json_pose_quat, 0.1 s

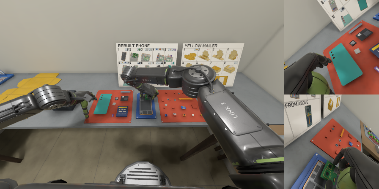R 512 -27 23, 0 -2 -100, 6 -100 2, 25, tips 16 19 107, 16 74 107, 6 44 71, -10 40 63, -21 40 57. L 403 293 63, 0 0 -100, -100 -4 0, 96, tips 15 12 123, 21 -106 124, 4 -106 125, -13 -107 122, -28 -104 102. Base. Camera 102 6 487, 69 2 -73, 3 -100 0
{"right": {"position": [0.512, -0.027, 0.023], "rotation": [0.010, 0.999, 0.031, 0.000], "gripper": 0.025, "thumb": [0.016, 0.019, 0.107], "index": [0.016, 0.074, 0.107], "middle": [0.006, 0.044, 0.071], "ring": [-0.010, 0.040, 0.063], "little": [-0.021, 0.040, 0.057]}, "left": {"position": [0.403, 0.293, 0.063], "rotation": [0.001, -0.722, 0.692, 0.001], "gripper": 0.096, "thumb": [0.015, 0.012, 0.123], "index": [0.021, -0.106, 0.124], "middle": [0.004, -0.106, 0.125], "ring": [-0.013, -0.107, 0.122], "little": [-0.028, -0.104, 0.102]}, "base": [0.000, 0.000, 0.000]}

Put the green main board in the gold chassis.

{"right": {"position": [0.515, -0.017, 0.017], "rotation": [0.009, 0.999, 0.032, 0.002], "gripper": 0.023, "index": [0.016, 0.073, 0.107], "middle": [0.006, 0.044, 0.072], "ring": [-0.010, 0.040, 0.064], "little": [-0.021, 0.040, 0.058]}, "left": {"position": [0.403, 0.293, 0.064]}}
